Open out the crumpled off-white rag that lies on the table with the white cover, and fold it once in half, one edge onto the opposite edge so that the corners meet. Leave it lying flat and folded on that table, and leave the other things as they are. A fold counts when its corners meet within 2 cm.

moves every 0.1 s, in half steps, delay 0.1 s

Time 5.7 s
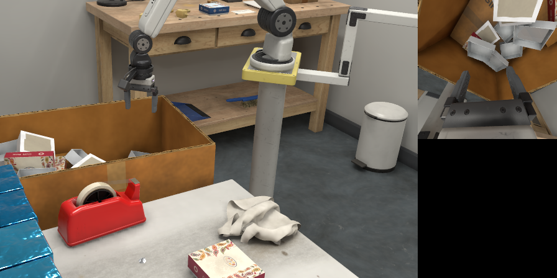C526 R459649592500600500402500522068

hold
R509504492500494500500
R524508478500488500493
R545516459500476500500
R562524441498466501488
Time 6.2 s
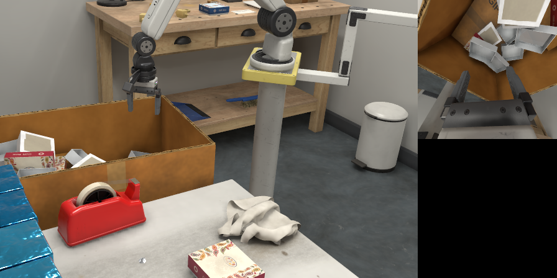C526 R462651589500600500401500516061

R576528428498458501500
R585530420498454501494
R587532416498452501500
R589534415498452501495
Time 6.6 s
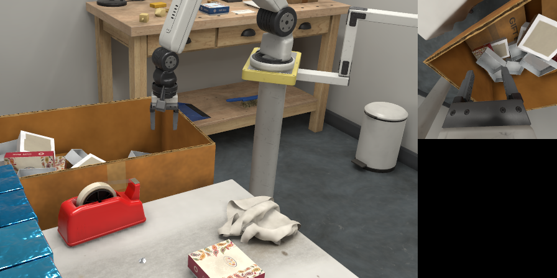C526 R479657573499600499401499484050

R589534415498452501500
R590532417498452501494
R588532418498452501500
R587532416499452503494
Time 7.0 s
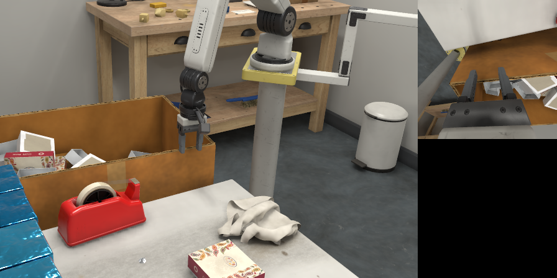C526 R498664555498600498413497450039

R587532416499450503500
R588532418498450501500
R581534425498456501500
R568538435500470500500
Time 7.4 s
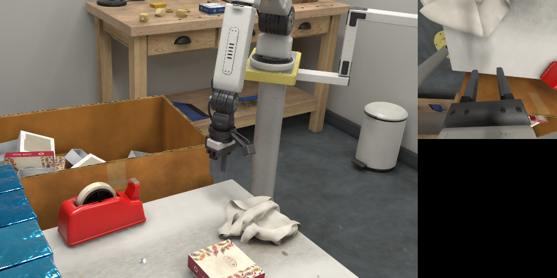C526 R517671538498600497437496423033

R553540449500484500500
R538538463500494500497
R524526478500498500497
R509512492
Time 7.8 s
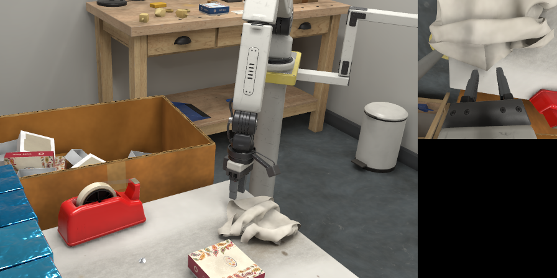C526 R527679528497600497446496416030

R502502499
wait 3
R500500500
R502504499
R504510500
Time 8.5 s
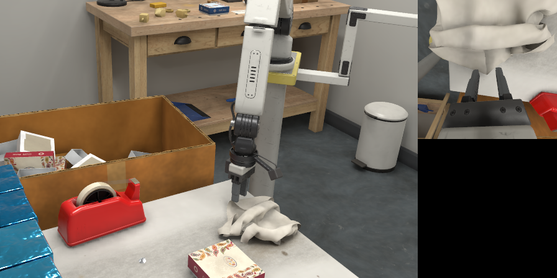C526 R528680527498600497446496416030

R504512500
R504510500
R504510500
R504510500
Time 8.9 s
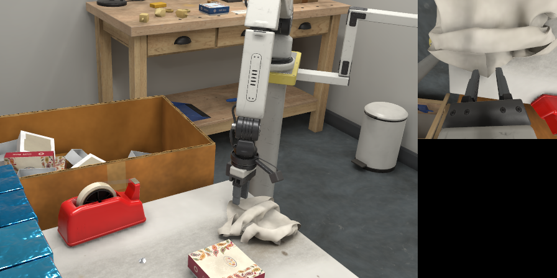C526 R529682527498600497446496416030

R504510500
R504512500
R503512501
R503510501
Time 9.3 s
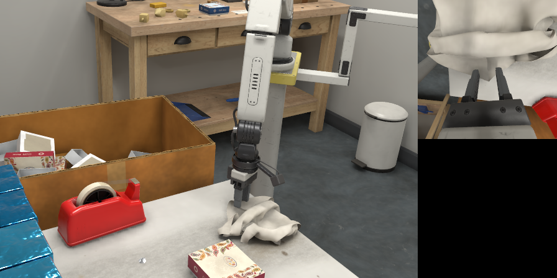C526 R530684527498600497446496416030

R502510499
R503512498
R503512501
R503512501
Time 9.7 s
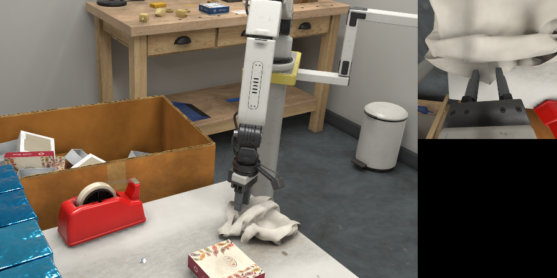C526 R530687527498600497446496416030

R500512500
R500512500
R500510500
R500510500
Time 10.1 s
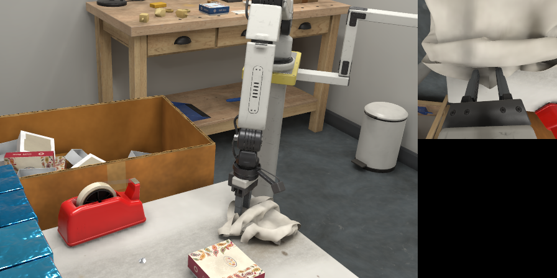C526 R531689527498600497446496416030

R500512500
R500500500
hold
hold
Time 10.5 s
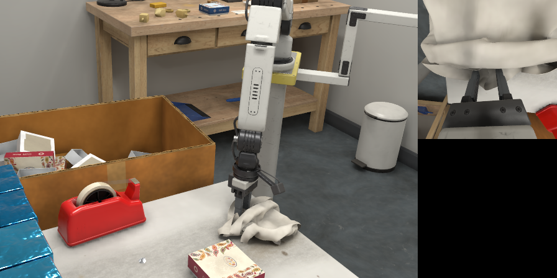C526 R531690527498600497446497416030

hold
hold
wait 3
R501504502498500501493
R503506505498500501485
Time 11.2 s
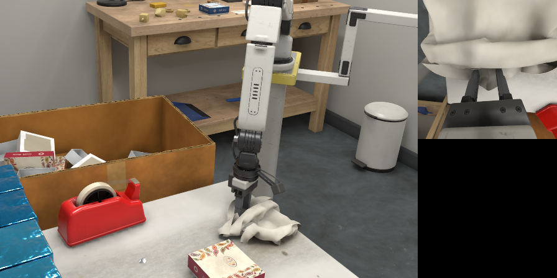C526 R531690527498600497446496416030

R505508509500500500500
R505506509500500500492
R506506510
R505506509500500500495
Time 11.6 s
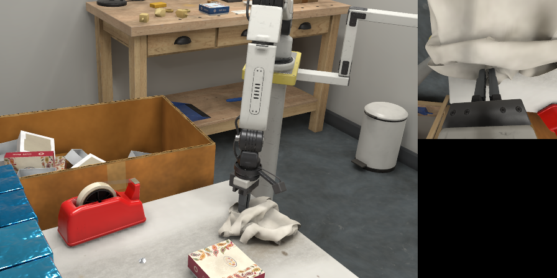C526 R532690529497600496446495416005

R506508510
R505508511
hold
R502508508
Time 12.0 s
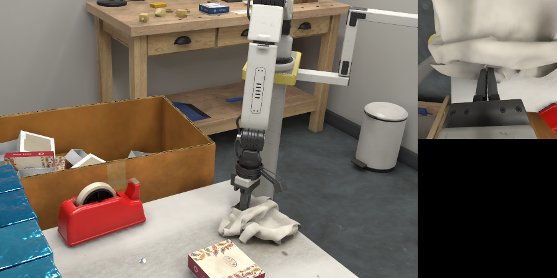C526 R532690530497600496446495416002

hold
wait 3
R500504504
R499484503502498499500
R499458498
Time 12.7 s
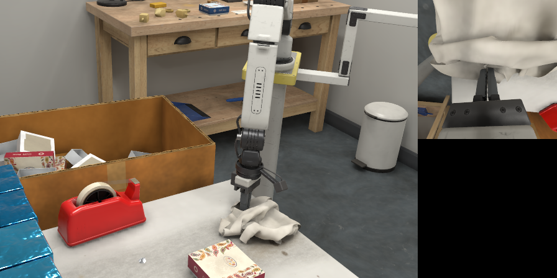C526 R533690530497600496446495416002

R495422491503496498500
R490398487503494498500
R486384481503492498500
R483380475503492498500
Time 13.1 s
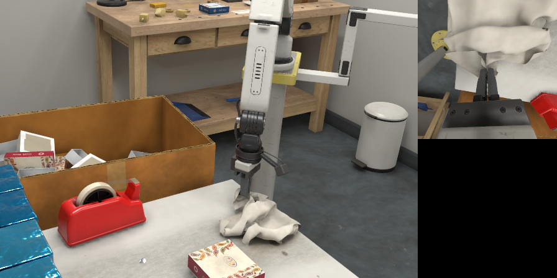C526 R531675529499600498448497415002

R478380469503492498500
R475382463502490499500
R471386459502490499500
R467388454500490500500
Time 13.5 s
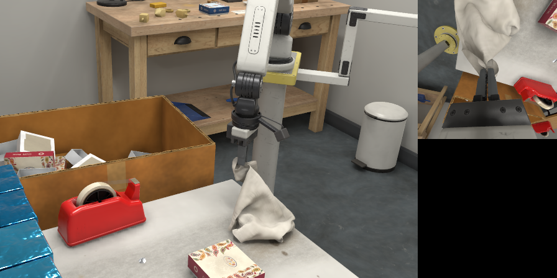C526 R527649522500600500454500411002

R465390451500488500500
R464390449500488500500
R464392449500490500500
R462394446500490500500
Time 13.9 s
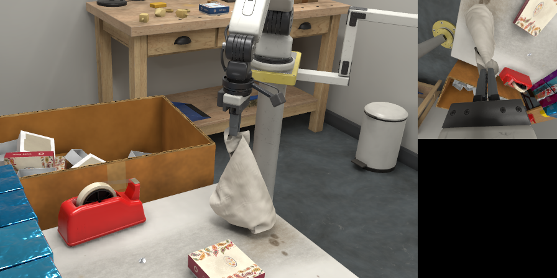C526 R520625512500600500461500408002

R456400440498488501500
R451408431495488503500
R445418421482492509500
R439428411469494514500
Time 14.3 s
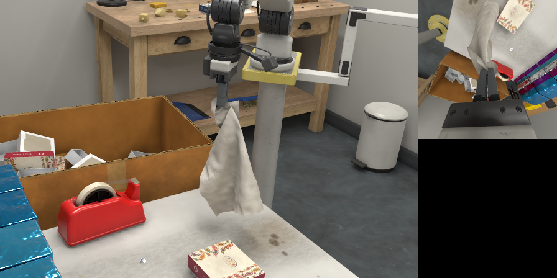C526 R511604499499600498469498405002

R432438403459492518500
R429448398458492519500
R430454400460494520500
R435458409464496517500
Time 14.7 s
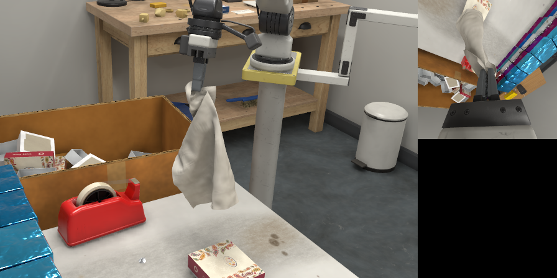C526 R497590479489595472476470408002

R448468426470496516500
R464478449478496511500
R482488474
R494496490497500502500
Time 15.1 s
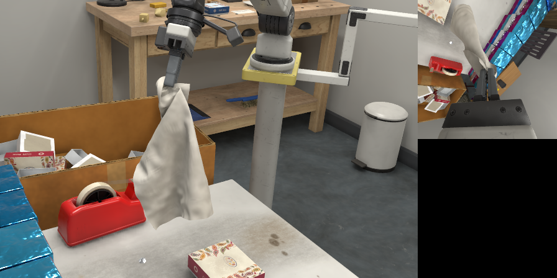C526 R486583464480586453483449415002

hold
hold
hold
hold
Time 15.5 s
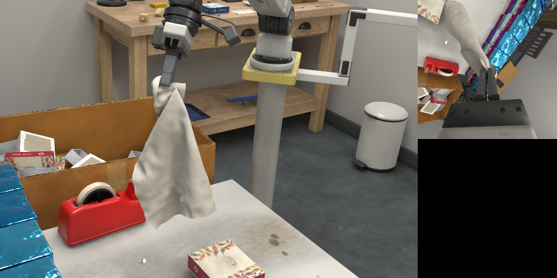C526 R485582462479585451484448416002

hold
hold
hold
hold
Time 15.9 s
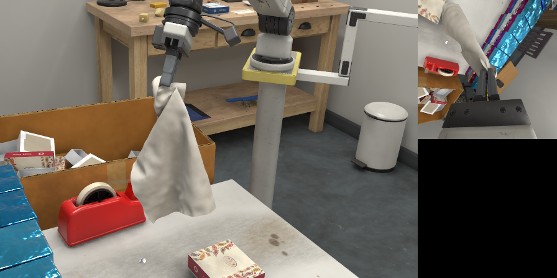C526 R485582462479585451483448416002

hold
hold
hold
hold
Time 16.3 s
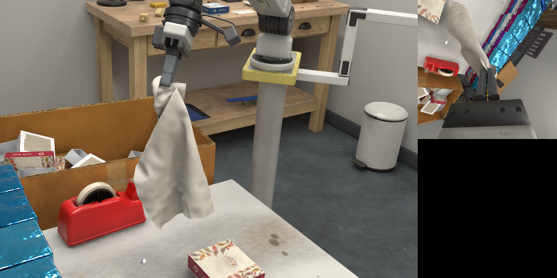C526 R485582462479585451483448416002

hold
hold
hold
hold
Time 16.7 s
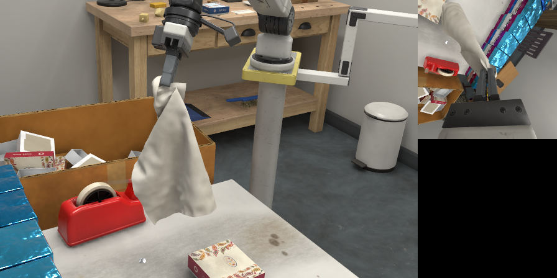C526 R485582462479585451483448416002

hold
hold
hold
hold
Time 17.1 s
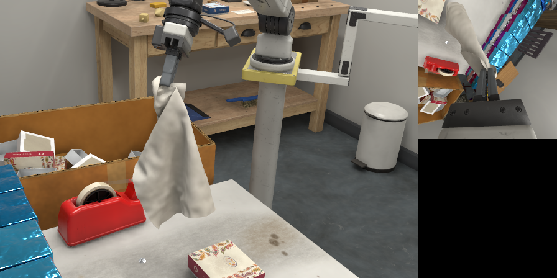C526 R485582462479585451483448416002

hold
hold
hold
hold
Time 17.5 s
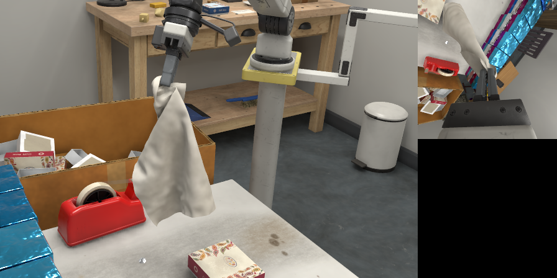C526 R485582462479585451483448416002

hold
hold
hold
hold
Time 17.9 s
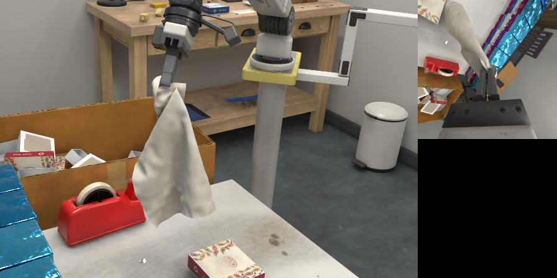C526 R485582462479585451483448416002

hold
hold
R499502503498514492500
R499506505494530483500
R499510505492546472500
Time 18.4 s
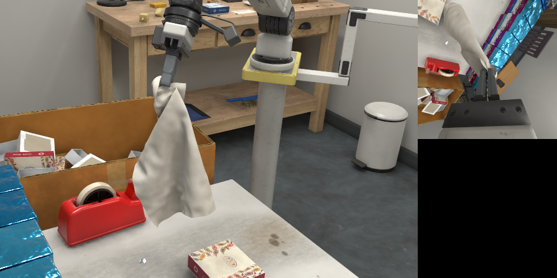C526 R485583463479585452479448417002

R498514508491560466500
R499516510491566463500
R499514510490568461500
R499518510490570461500
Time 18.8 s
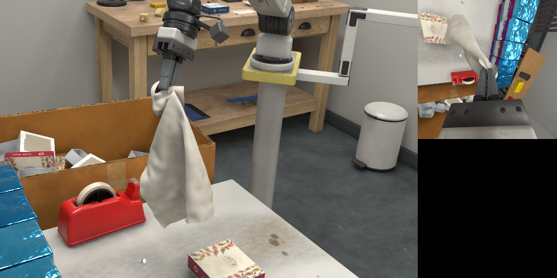C526 R485585464480587454438453437002

R497518511491572463500
R499518510493572465500
R499518510493572465500
R499520510491572466500
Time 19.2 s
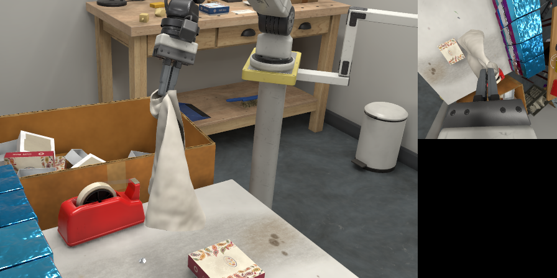C526 R484589466482589459406472482002

R497520511491572466500
R499522510494572466500
R499524510496572467500
R499528510497574469500
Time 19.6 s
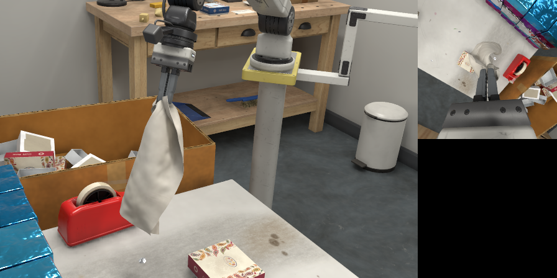C526 R484593469484591463406497534002

R497532511498574471500
R498536513500574469500
R498536513499576472500
R499536514500576474500
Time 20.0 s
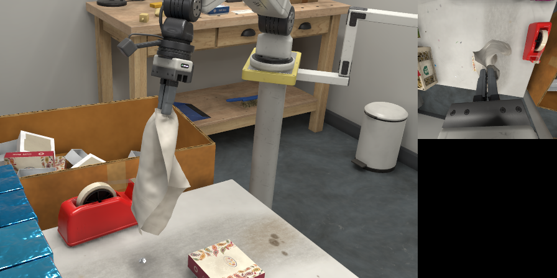C526 R484600471486594470439516577002

R502536515500576474500
R503538517502576476500
R506540522504574479500
R511550538510554482500
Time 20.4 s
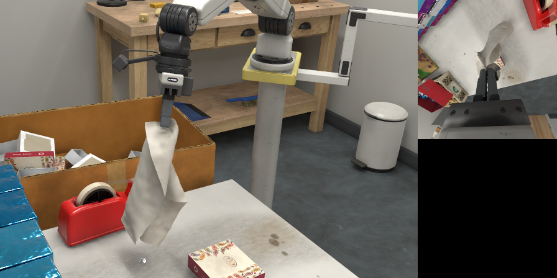C526 R484608474490597477493522597002

R521562553517532485500
R530570568522514486500
R538570578522504489500
R539570579516500492500
